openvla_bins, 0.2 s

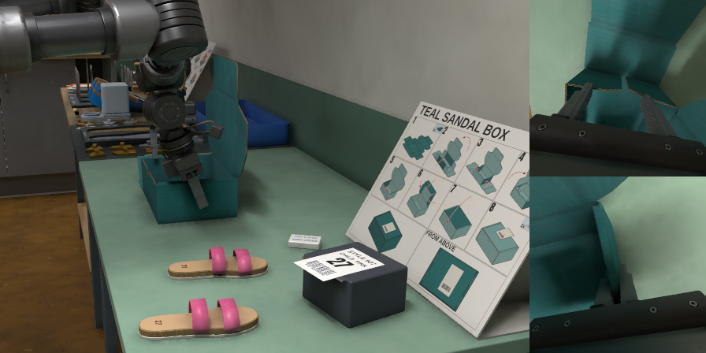R -134 51 1356, 32 88 36, 30 26 -92, 8. L -223 -58 1557, -2 96 27, 95 -7 30, 74. Base. Camera 463, 1 -96 -27

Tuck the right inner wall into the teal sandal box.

128 128 128 128 128 127 11 128 128 128 128 128 128 172 128 128 128
